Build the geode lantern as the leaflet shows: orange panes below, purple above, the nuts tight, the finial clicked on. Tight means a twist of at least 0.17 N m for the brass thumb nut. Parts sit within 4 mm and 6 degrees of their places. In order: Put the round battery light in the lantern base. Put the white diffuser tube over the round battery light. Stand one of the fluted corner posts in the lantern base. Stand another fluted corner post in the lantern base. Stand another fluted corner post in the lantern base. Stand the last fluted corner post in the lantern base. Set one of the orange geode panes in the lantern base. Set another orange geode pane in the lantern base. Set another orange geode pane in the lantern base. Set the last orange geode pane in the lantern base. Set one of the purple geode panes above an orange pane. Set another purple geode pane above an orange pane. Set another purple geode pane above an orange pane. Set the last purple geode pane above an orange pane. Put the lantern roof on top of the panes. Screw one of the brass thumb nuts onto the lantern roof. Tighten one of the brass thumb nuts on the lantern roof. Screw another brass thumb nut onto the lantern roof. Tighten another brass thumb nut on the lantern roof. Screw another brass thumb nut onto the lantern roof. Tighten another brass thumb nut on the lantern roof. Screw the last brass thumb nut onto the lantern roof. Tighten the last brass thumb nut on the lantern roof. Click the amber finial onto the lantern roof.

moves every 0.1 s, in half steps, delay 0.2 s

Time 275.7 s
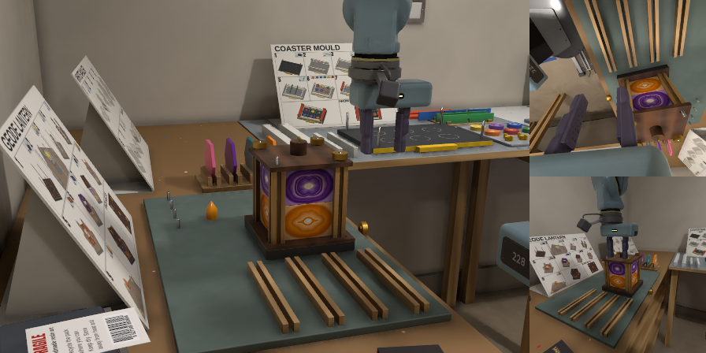C516 R536548443499600500403499476038e603450441

hold
hold
hold
hold
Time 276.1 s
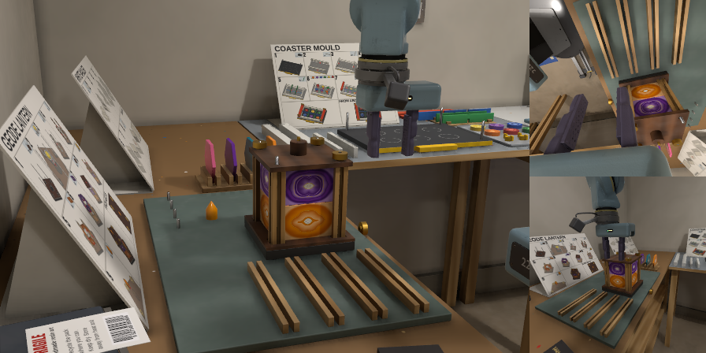C516 R536548441499600500403499476038e603450440

R504508516500486500500
R506518536500468500500
R509530556500452500500
R511536568502440500500
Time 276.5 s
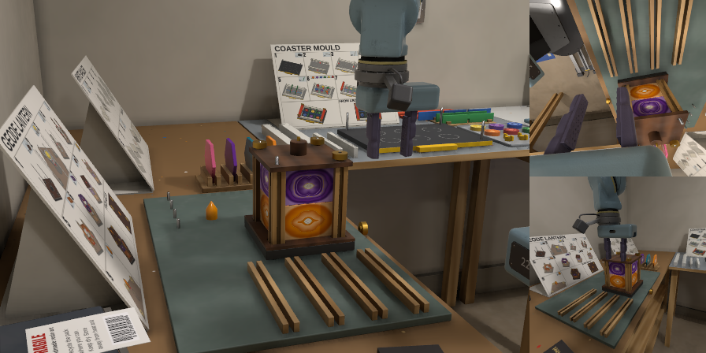C516 R537550444499600500406499465038e602450441

R513540574502434500500
R513540574500432500500
R515540576500432500500
R515540576502432502500
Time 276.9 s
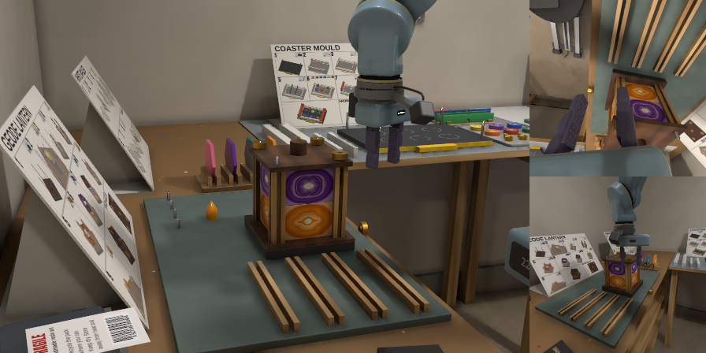C516 R539559460499600500434499425038e597451448

R513540576502430502500
R513540574500432500500
R513542576500432500500
R513548572500434502500
